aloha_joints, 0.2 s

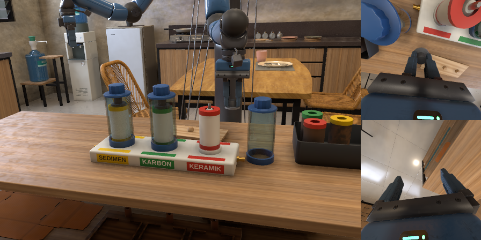R joints -7 35 79 0 -114 7, 620 -149 294, 0 0 -100, 0 100 0, 94. L joints 68 16 85 0 -100 166, 250 641 155, 1 1 -100, 81 -59 0, 23. Torso joints 830. Base. Camera 733 1419 409, -35 -88 -32, -92 39 -4
[1.193, 0.281, 1.477, 0.004, -1.746, 2.890, 0.24, -0.122, 0.616, 1.380, 0.000, -1.996, 0.121, 1.00, 0.830, 0.000, 0.000, 0.000]

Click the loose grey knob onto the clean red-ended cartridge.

[1.133, 0.392, 1.416, 0.004, -1.798, 2.880, 0.00, -0.122, 0.617, 1.378, 0.000, -1.996, 0.122, 1.00, 0.831, 0.000, 0.000, 0.000]
